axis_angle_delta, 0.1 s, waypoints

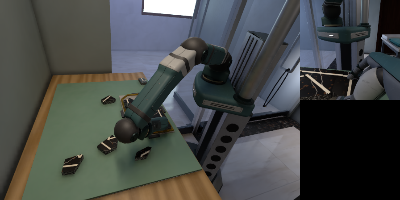R 303 349 46, 14 -69 -71, -92 -35 16, 26, tips 14 17 124, 15 72 125, 7 45 62. Base. Camera 261 866 515, 13 -82 -56, -97 -23 11

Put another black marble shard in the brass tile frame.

position: 0.0 0.1 0.0; rotation: 0.70 0.60 0.40 0.6; gripper: 1.2; thumb: 0.1 1.0 -0.1; index: 0.1 -0.9 -0.2; middle: 0.0 0.0 0.0
base: 0.0 0.0 0.0
